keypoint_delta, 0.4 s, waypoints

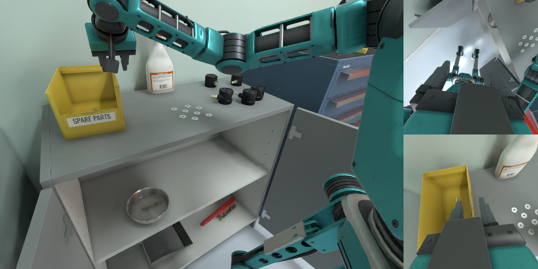R -231 136 551, -32 71 63, 89 0 46, 40. L -22 -30 241, 0 100 0, 21 0 98, 94. Camera 642, 3 53 84, 100 -5 0

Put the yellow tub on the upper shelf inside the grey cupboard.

R486555513503499504504500501 L500500500
